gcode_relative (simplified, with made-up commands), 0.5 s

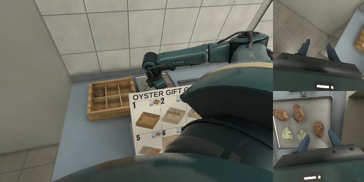R 358 -461 94, -11 -33 -94, -95 31 0, 63. L 483 218 204, 57 -10 -82, -16 -99 1, 56. Base. Head -42 46. Camera 89 -54 576, 52 -47 -72, -67 -74 0

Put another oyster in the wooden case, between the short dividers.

T1 G91 G1 X1.2 Y3.4 Z-7.0 A-0.1 B-0.1 C1.4 S56.2
